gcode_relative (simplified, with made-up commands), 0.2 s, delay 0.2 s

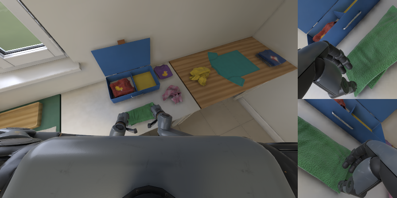R 357 -41 49, 4 1 -100, 96 28 4, 28, tips 17 24 123, 26 69 125, 6 68 124, -15 68 121. L 303 160 49, 4 1 -100, -99 -13 -4, 27, tips 17 -25 123, 26 -69 125, 6 -69 125, -15 -69 121. Base. Head 0 63. Camera 113 0 774, 45 0 -89, 0 -100 0

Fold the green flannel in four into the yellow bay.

T1 G91 G1 X1.1 Y0.5 Z-11.1 A0.2 B-0.4 C0.0 S28.0
T2 G91 G1 X0.0 Y0.0 Z-11.1 A0.0 B-0.4 C0.0 S27.2
